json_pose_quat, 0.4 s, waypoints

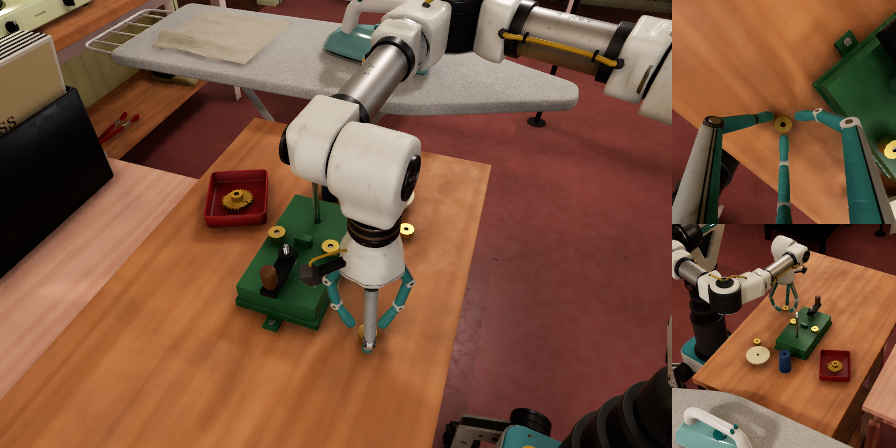R 415 72 18, 0 0 -100, 40 -91 0, 39, tips 0 -25 199, 22 13 199, -22 13 199. Camera 286 424 598, 32 -64 -70, -90 -44 -1
{"arm": {"position": [0.415, 0.072, 0.018], "rotation": [0.000, -0.978, -0.207, 0.000], "gripper": 0.039, "thumb": [0.000, -0.025, 0.199], "index": [0.022, 0.013, 0.199], "middle": [-0.022, 0.013, 0.199]}}

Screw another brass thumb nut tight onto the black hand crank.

{"arm": {"position": [0.415, 0.072, 0.014], "rotation": [0.001, -0.978, -0.207, 0.000], "middle": [-0.023, 0.013, 0.199]}}
